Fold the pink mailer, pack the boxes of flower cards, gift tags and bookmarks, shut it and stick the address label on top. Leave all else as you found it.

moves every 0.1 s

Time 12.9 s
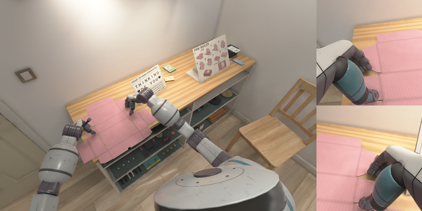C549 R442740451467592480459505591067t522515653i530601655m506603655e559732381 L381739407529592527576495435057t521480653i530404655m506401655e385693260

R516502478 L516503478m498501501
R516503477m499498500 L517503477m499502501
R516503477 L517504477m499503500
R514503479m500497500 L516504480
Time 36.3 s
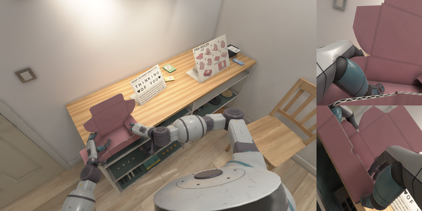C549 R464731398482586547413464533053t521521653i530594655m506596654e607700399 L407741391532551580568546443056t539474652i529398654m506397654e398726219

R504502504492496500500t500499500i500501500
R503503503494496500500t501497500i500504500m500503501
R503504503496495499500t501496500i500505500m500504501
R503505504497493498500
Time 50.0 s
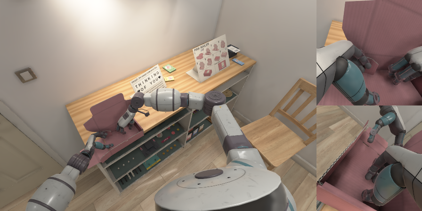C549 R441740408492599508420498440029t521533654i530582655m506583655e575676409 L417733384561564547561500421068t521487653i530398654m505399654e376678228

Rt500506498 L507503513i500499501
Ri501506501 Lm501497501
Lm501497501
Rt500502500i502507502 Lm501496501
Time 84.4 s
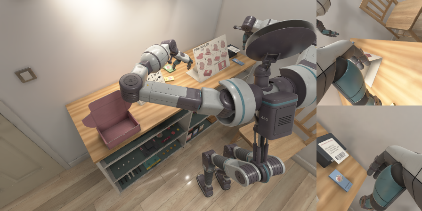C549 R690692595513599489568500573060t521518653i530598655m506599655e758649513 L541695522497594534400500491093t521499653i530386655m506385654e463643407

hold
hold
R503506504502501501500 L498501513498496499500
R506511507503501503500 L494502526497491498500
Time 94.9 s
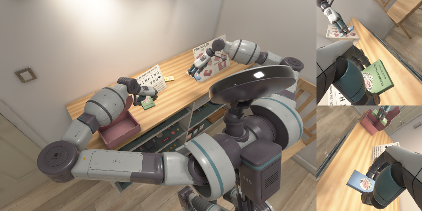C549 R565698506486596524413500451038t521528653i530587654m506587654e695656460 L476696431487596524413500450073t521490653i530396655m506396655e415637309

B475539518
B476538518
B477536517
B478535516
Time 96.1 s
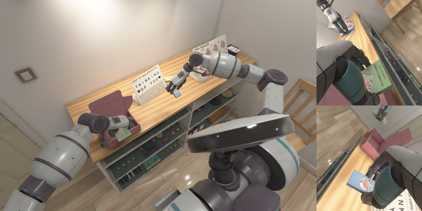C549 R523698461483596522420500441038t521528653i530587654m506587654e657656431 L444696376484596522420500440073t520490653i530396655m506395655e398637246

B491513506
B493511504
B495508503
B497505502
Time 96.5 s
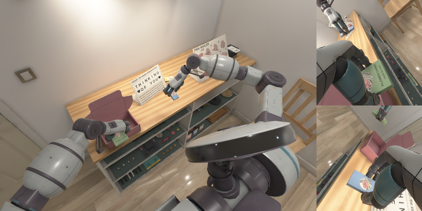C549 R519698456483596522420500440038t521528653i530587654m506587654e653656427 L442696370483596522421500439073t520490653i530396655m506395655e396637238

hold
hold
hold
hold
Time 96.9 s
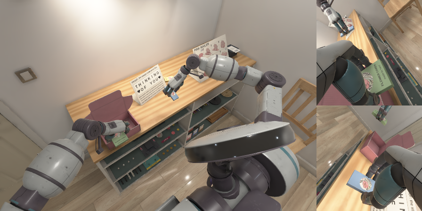C549 R519698456483596522420500440038t521528653i530587654m506587654e652656427 L442696370483596522421500439073t520490653i530396655m506395655e396637237

hold
hold
R487502493499500499500 L496505512499500499500
R473506487497500497500 L492511525498500498500
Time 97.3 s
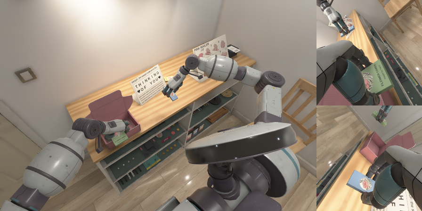C549 R516698454484596521420500439038t521528653i530587654m506587654e651656427 L441697373484596521421500439073t520490653i530396655m506395655e396637239

R459510482495500496500 L488518539496500496500e496500541
R451512479494500495500 L484521547495500495500e497502550
R448512475494500495500e449500518 L484522550495500495500e498505554
R450510476494500496500e450500515 L485523549496500496500e501510553
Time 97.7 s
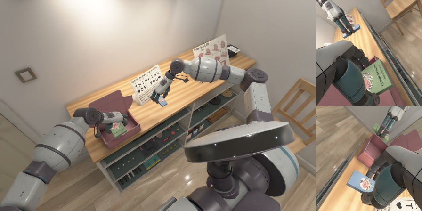C549 R496704444491599512420500439038t521528653i530587654m506587654e632657435 L435706392491599514421501439073t520490653i530396655m506395655e395638259

R460507479496500497500e458500511 L486525546497500497500e504515550
R472505485497500498500e470501507 L488530541497500497500e505516545
R486504492 L492541528498500498500t502476498i499514499m500509498e503522532
L495547517e502523520
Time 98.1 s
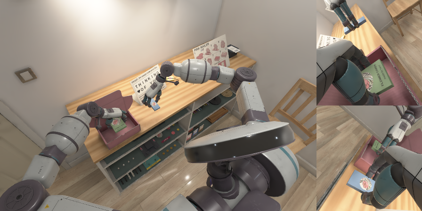C549 R486706439494599509420500439038t521528653i530587654m506587654e619657438 L431721406496600509420502440073t520490653i530396655m506395654e396645278

R500500499 L497547506e501521511
L499541501e500518504
L500531499e500515502
L500522499500500500500e500511500
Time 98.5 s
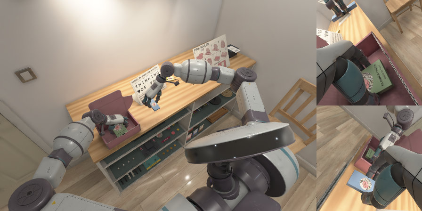C549 R486706439494599509420500439038t521528653i530587654m506587654e619657438 L430736407495599510420502440073t521490653i530396655m506396654e396654282

L500513501e501506502
L501515499t501482499i500511499m500507499e500507500
Lt500494500i500504500m500502500e500503500
L500503499t500501500i500499500m500499500
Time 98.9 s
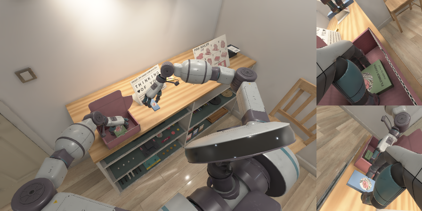C549 R486706439493599509420500439038t521528653i530587654m506587654e619657438 L431740407495599509420502440075t520491653i530396655m505395654e396656282

hold
Li500499500m500499500
R500500500 Lt501500500
Lt501503500i500497500m500497500
Lt501507500i500493500m500493500
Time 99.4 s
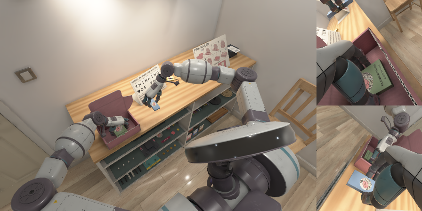C549 R486706439493599509420500439038t521528653i530587654m506587654e619657438 L431740407495599509420502440080t521492653i530392655m505392654e397656282

Lt501507500i500493500m500493500
Lt501506500i500497500m500497500
Lt501504500
hold
Lt501501500
hold
Lt501499500
hold
Lt501498500
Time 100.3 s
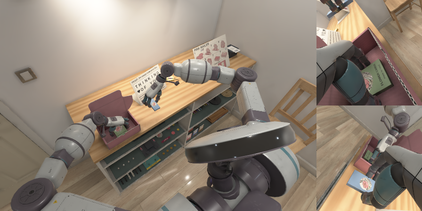C549 R486706439493599509420500439038t521528653i530587654m506587654e619657438 L430741407495599509420502440091t521499653i530387655m505387654e397656282

hold
hold
Lt501497501
hold
R501500501
Lt501496500
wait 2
Lt501497500
L500499500
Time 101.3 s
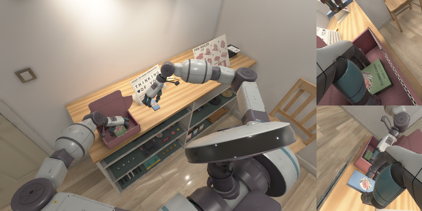C549 R487706439493599509420500439038t521528653i530587654m506587654e620657438 L430740407495599509420501440089t522496653i530387655m505387654e397655282

L500487500
L500472501t500499500
L500456500t499501500e499479494
R498500498 L500450499t499502500e499476492
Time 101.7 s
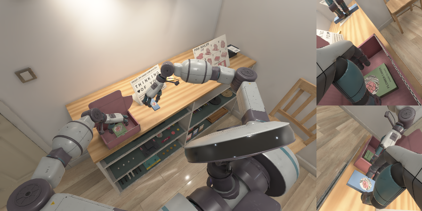C549 R486706439493599509420500439038t521528653i530587654m506587654e620657438 L430731407495599510420502440087t522494653i530387655m505387654e396651281

R489503495 L495451495e499477488
R477507491 L489459489e498484484
R463509486e467500504 L477471479e496488475
R455513480e459502504 L468484468e496496468
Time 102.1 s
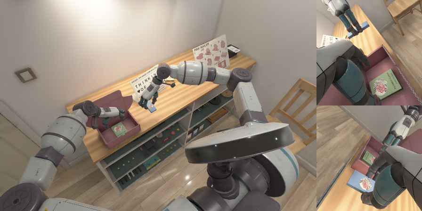C549 R479709435494599508420500439038t521528653i530587654m506587654e612659439 L426714402495599509420502440088t521496653i530387655m505387654e395644274

R450506477e455498503 L461485464500500500500e497497463
R453510473e456503502 L461492460e498502462
R454506474e457501500 L461491460499500501500e498502462
R455504473500500501500e457500498 L462489460t500498500i500502500m500502500e499501462
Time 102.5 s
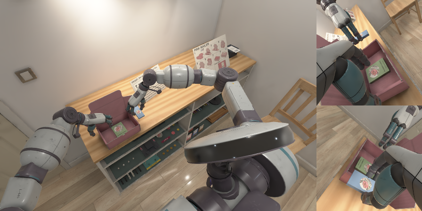C549 R458712425494599508420500439038t521528653i530587654m506587654e593658440 L410708387494599510420502440088t521496653i530387655m505387654e394644258

R455504471e457501496 L464492458501500503500t500495500i500505500m500505500e501502457
R455504471500500501500e456502494 L467494454504500504500t500492500i500508500m500508500e503503450
R457507472500500502500e458503493 L472496450508499507500t500490500i500510500m500510500e505506440
R461512474e463505493 L478497450510499508500t500489500i500511500m500511500e510509435
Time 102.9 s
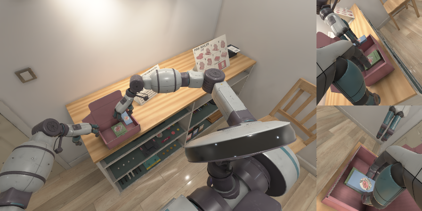C549 R440714413493599507421499439038t521528653i530587654m506587654e574659437 L396705368488598516421501439072t521488653i530396655m505395654e395645237

R472523481e473510494 L486499457510500508500t500490500i500511500m500511500e512510443
R482533488500500501500e483515495 L492499469508501507500t500491500i500511500m500511500
R491539497 L497500484504500504500t500491500i500511500m500511500
R497539500 L500500496501500501500t500491500i500510500m500511500
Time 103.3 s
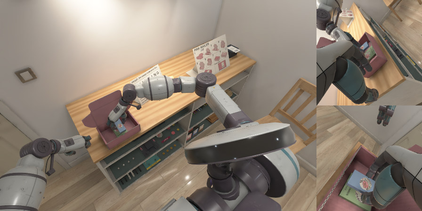C549 R431726407493599507421498439038t521528653i530587654m506587654e565664435 L392705355479594527421500439046t522476653i530410655m505410654e400649218

R500530502 Lt500491500i500505500m500505500
R501521500 L499500501t500497500i500503500m500504500
R501514500 Lt500497500
R501513499t502520496i500486497m501494499 Lt500497499i500504499
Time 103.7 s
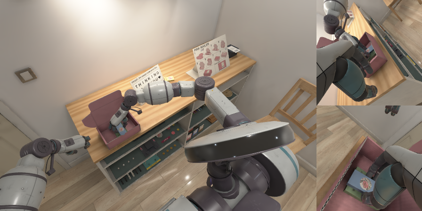C549 R431736407492599507421498439038t521528653i530586654m506587654e565670434 L391705355479594527420500439033t522469653i530416655m505417654e400649218

R500508500t501507499i500495499m500498499e501500500 Lt500499500i500501500
Rt500500499i500501500m500501500e499498500 Lt500499500
Rt500500499
Rt500501500i500502501m500501500
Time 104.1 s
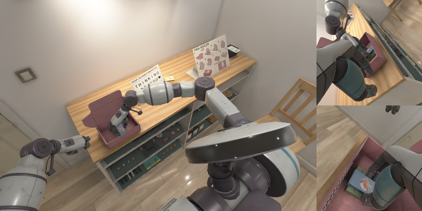C549 R431737407491599507421497439042t521524653i529586654m506587654e565670434 L392705355479594527420500439030t522468653i530417655m505417654e400649218

Rt500501500m500502500
Rt500499500i500505501m500504500
Rt501497500i500509501m500506500
Ri500511500
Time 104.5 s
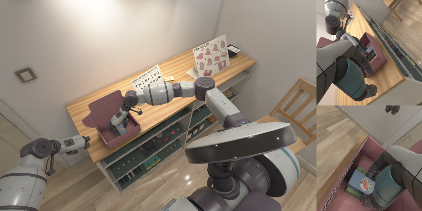C549 R431737407491599506421497439046t521522653i529587654m506592654e565671434 L392705355479594527420500439030t522467653i530417655m505417654e400649218

Ri501513501
Ri501513501
Ri501511501
Ri501510501
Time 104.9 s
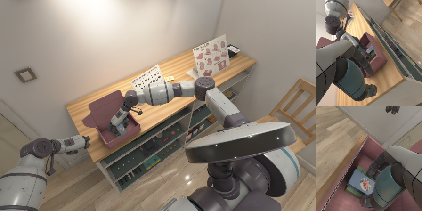C549 R431737407491599506421497439053t522521653i530594654m506594654e566671434 L392705355479594527420500439030t522467653i530417655m505417654e400649218

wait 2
Ri500507501
Rt500501500
Ri500505501
Ri500504501
Ri500503501
Ri500502501
Ri500502501
Ri500501500
L499501501
Ri501500500
hold
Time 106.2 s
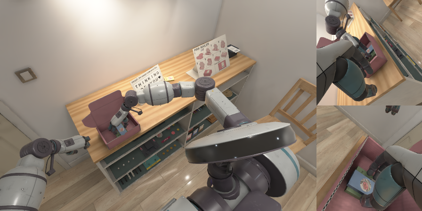C549 R430736407491599506421496439054t522521653i530597655m506594654e566671434 L392705355479594527420500439030t522467653i530417655m505417654e400649218

Ri501499500 L499501501
hold
Ri500499500
Ri500498500
R501494500
R501480500
R500461501i500498500e499478502
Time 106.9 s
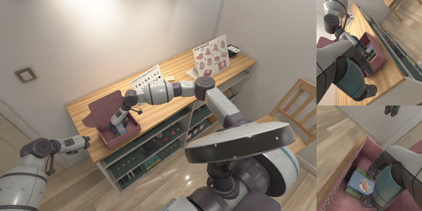C549 R431733407492599507421497439053t522522653i530595655m506594654e566669435 L391705355480594527420500439030t522467653i530417655m505417654e400649218

R502450501i500499500e502472503
R511453505e512474505
R522465511
R534477520500500499500
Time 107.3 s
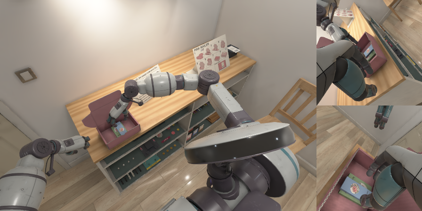C549 R435715409492599508421498439052t522522653i530594655m506594654e570659436 L391705355480594527420500439030t522467653i530417655m505417654e400649218

R543485525e542493508
R549490528e547495507
R550490528500500499500e548496505
R549490527500502499500e548496503
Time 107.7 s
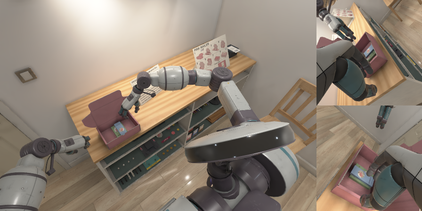C549 R454710421492599508421499439052t522522653i530594655m506594654e589657439 L391705355479594527420500439030t522467653i530417655m505417654e400649218

R549491527500506499500t500498501i500501500m500502501e548495501
R549491528499515499500t500495501i500505500m500505501e554492498
R548492528499526499500t500493500i500508500m500508500e558488495
R543493526500535499500i500506500e554486493
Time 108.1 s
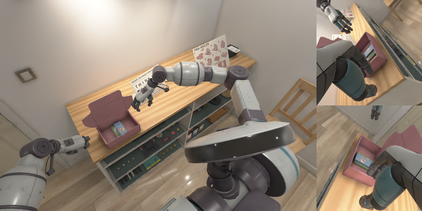C549 R474706432495599509410499457061t522517654i530599655m506599655e612654439 L391705355480594527420500439030t522467653i530417655m505417654e400648218

R537496523500540500500e548486491
R532496525500542500500
R530497530500542500500
R529501539500539500500
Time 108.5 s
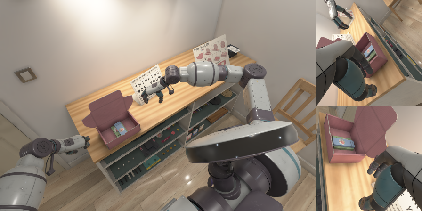C549 R489704443501600509401499515068t521514653i530602655m506602654e629649435 L391705355479594527420500439030t522467653i530417655m505417654e400648218

R526500548501534501500e518497495
R523501553501527500500
R519502555501521499500
R516502556501518500500
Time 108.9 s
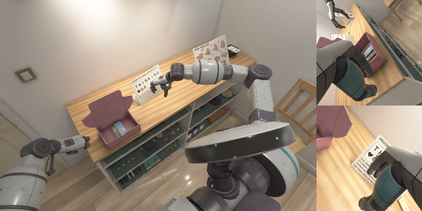C549 R499704464504600508415499553068t522514653i530602655m506602654e634649434 L391705355479594527420500439030t522467653i530417655m505417654e400649218

R516504556501517500500e497501501
R516504556501516500500e497500501
R515502556501516499500e493498502
R515503556501516499500e490500503
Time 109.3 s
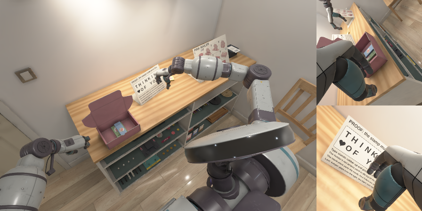C549 R505705487505600507430499572068t522514653i530602655m506602654e633649434 L391705355479594527420500439030t522467653i530417655m505417654e400649218

R515504556501516500500e487500504
R516504556501516500500
R516502556501516500500
R516503556501516499500
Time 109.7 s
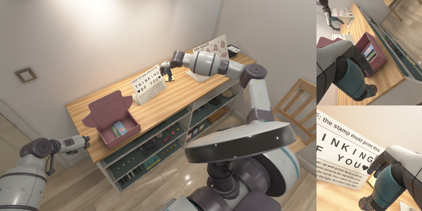C549 R512707510506600505449499586068t522514653i530602655m506603654e628650436 L391705355479594527420500439030t522467653i530417655m505417654e400649218

R515503556502516499500e476501506
R514506556502516500500e475500505
R514510555502515500500e471504506
R512520549501512500500e471510505
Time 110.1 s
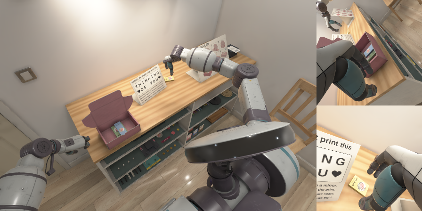C549 R519709533507600504469498595068t521514653i530602655m506603654e618651438 L391705355479594527420500439030t522467653i530417655m505417654e400649218

R508533541501509499500e470514504
R504536529e476515503
R500531517e485514501
R500519508e492508501
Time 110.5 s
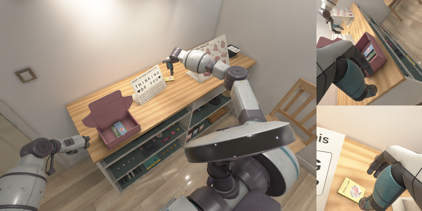C549 R521722546508600503478499597068t522514653i530602655m506603654e608656439 L391705355479594527420500439030t522467653i530417655m505417654e400649218

R499508502501500500500e497504500
hold
hold
hold
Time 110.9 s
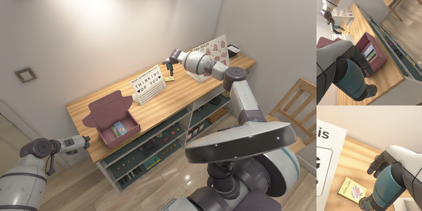C549 R521724546508600504478498597068t522514653i530602655m506603654e607657439 L391705355479594527420500439030t522467653i530417655m505417654e400648218

hold
R498512498
R496522496500499500500
R495529496
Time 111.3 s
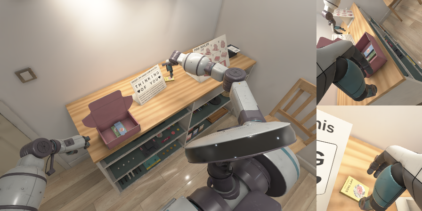C549 R520728545508600504477498597068t522514653i530602655m506603654e606659439 L391705355479594527420500439030t522467653i530417655m505417654e400648218

R496528497500499500500
R498526498
R499524499t500504500i500498500m500498500e496508500
R499520500t500507500i500495500m500495500e497506499
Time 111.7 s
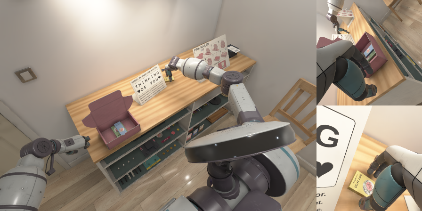C549 R519739545508600504476498597067t522515653i530602655m506602654e605664439 L391705355479594527420500439030t522467653i530417655m505417654e400648218

R500518500t500510500i500492500m500492500e498506499
R500511500t500510500i500490500m500490500
Ri500495500m500495500
R501508501501500500500t501504500i500495500m500495500
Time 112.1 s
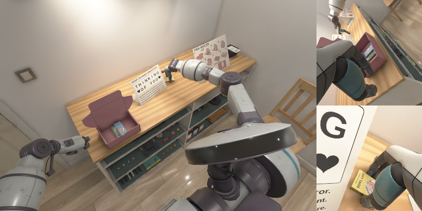C549 R519742544508600504476498597053t520520653i530594655m506593655e604665439 L391705355479594527420500439030t522467653i530417655m505417654e400649218

Rm500498499
Rt502515498i500490498m500495499
Rt503526495i500484497m500493498
Rt503530494i500483496m500492498
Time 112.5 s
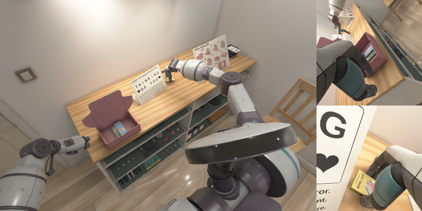C549 R519742544508600503476499597050t520521653i530591654m506591654e604665439 L391705355479594527420500439030t522467653i530417655m505417654e400649218

Rt503531493i499483496m500491498
R501503502i499482496m500490498
R501497502
R501486502
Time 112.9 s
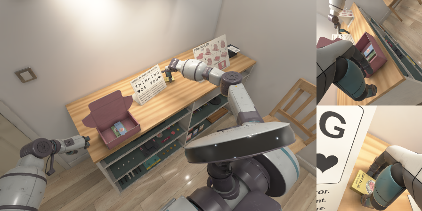C549 R519741545508600504476498597048t520522653i529591654m505591654e605665439 L391705355480594527420500439030t522467653i530417655m505417654e400649218

R501473501
R500464499t503527494i500483496
R500464499e503483501
R500476500t503526495i500484497m501491498
